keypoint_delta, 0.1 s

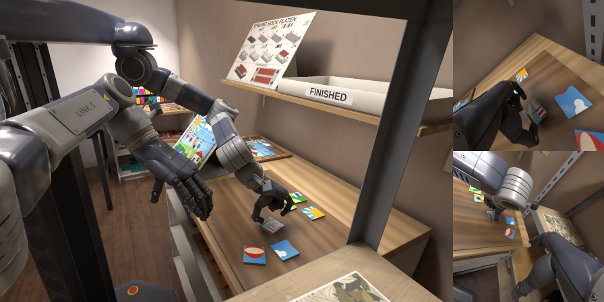R -91 283 400, 0 100 0, 97 0 -26, 96, tips 15 -12 123, 21 106 124, 4 106 125, -13 107 122, -28 104 102. L 131 420 524, 0 100 0, -91 0 -41, 36, tips 15 -12 112, 15 -82 113, 6 -43 74, -10 -40 66, -21 -39 59. Base. Camera 458, 0 39 92, 100 -1 0

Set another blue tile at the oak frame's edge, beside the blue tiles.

R500500500 L500502500505501491494501510t499500500i500501499m500500500l501500500 B500500500
